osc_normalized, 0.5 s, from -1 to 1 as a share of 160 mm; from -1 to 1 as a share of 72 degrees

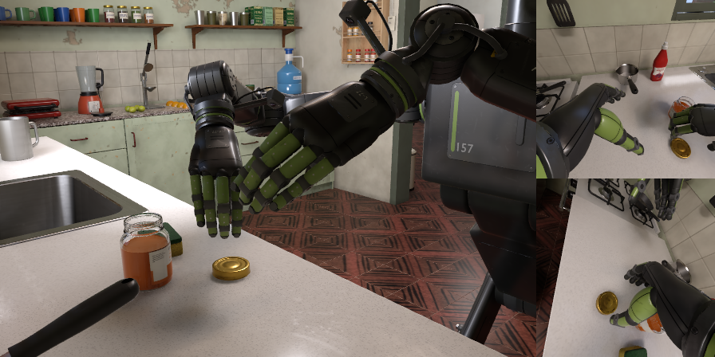R 550 -166 93, -1 -1 -100, 51 86 -1, 78, tips 15 0 125, 21 93 125, 4 93 125, -12 94 122, -28 95 107. L 591 8 196, 14 -57 -81, -99 -15 -6, 96, tips 15 12 123, 21 -106 124, 4 -106 125, -13 -107 122, -28 -104 102. Camera 915 408 333, -59 -77 -26, -79 61 -2

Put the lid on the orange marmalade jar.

[-0.001, -0.003, -0.279, 0.003, 0.003, 0.075, -0.63, 0.000, 0.000, 0.000, 0.000, 0.000, 0.000, 0.000, 0.000, 0.000, 0.000, 0.000, 0.000, 0.000, 0.000, 0.000, 0.045, -0.202, -0.415, -0.266, -0.042, 0.050, -1.00, 0.000, 0.000, 0.000, 0.000, 0.000, 0.000, 0.000, 0.000, 0.000, 0.000, 0.000, 0.000, 0.000, 0.000, 0.000]
